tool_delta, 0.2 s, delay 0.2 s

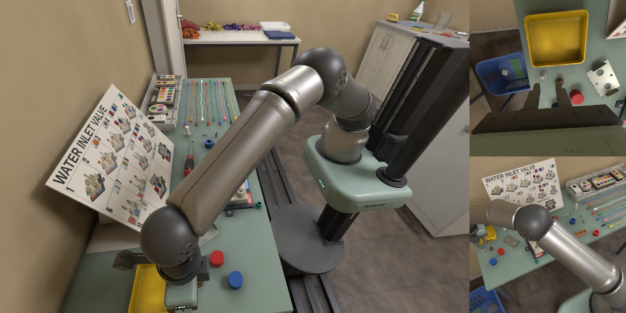R -79 498 146, 0 100 1, -12 0 99, 30. Base. Camera 1379, 2 67 74, 100 -3 0

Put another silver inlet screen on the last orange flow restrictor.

R507487528501500500500
